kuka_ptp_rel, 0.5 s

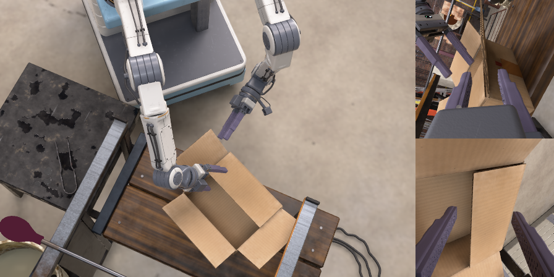R joints 7 82 52 46 58 -53, 850 -108 123, 4 61 -79, -29 76 57, 71. L joints -3 93 100 -50 -89 -71, 721 -24 102, 58 -80 -15, -47 -18 -87, 34. Torso joints 601. Camera 1232 -369 1802, -29 16 -94, 37 93 5

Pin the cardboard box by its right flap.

R: PTP_REL {A1 -3.50, A2 5.57, A3 -4.80, A4 1.75, A5 -2.34, A6 1.32}
L: PTP_REL {A1 -5.80, A2 1.05, A3 -7.18, A4 5.41, A5 3.63, A6 4.96}
L: GRIP(23.5)
